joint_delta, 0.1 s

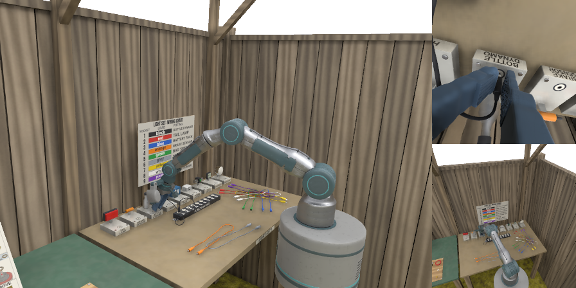R joints -8 62 70 -2 26 15, 807 100 892, 38 4 -92, 8 99 7, 10. Torso joints 257. Base. Camera -216 1317 1619, 48 -85 -23, -86 -50 5

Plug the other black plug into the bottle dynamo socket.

R500506498500496499495
